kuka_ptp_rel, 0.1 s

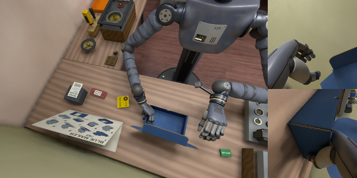R joints 21 44 -39 98 63 -32 -83, 582 -193 35, 76 -4 -64, 2 100 -4, 4, tips 14 38 123, 20 56 125, 4 57 124, -12 56 122, -28 56 109. L joints 51 34 -65 123 -20 -74 81, 592 67 295, 76 -17 -62, -64 -8 -76, 37, tips 15 -21 124, 21 -73 125, 4 -73 125, -12 -73 122, -27 -75 109. Torso joints 724. Base. Camera 716 -125 929, -33 -23 -91, -33 94 -11

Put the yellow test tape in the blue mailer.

R: PTP_REL {A1 0.52, A2 -0.23, A3 -0.03, A4 -0.18, A5 -0.07, A6 -0.42, A7 0.16}
R: GRIP(0.0)
L: PTP_REL {A1 -0.19, A2 1.13, A3 0.44, A4 0.20, A5 1.47, A6 0.52, A7 -0.20}
L: GRIP(38.4)
L: SET_index({index_x 0.0, index_y -0.9, index_z 0.0})
L: SET_middle({middle_x 0.0, middle_y -0.9, middle_z 0.0})
